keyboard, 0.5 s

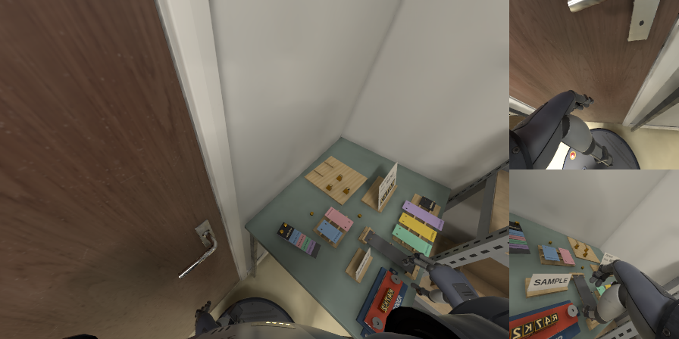R 448 576 113, -1 93 38, -3 -38 93, 42, tips 15 18 125, 24 75 125, 6 76 125, -10 40 66, -21 39 59. L -95 700 32, 29 91 31, 93 -18 -33, 96, tips 15 12 123, 21 -106 124, 4 -106 125, -13 -107 122, -28 -104 102. Base. Camera 695, 0 75 66, 100 0 0

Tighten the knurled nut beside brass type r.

R> r39 s1 i16 e4 x1
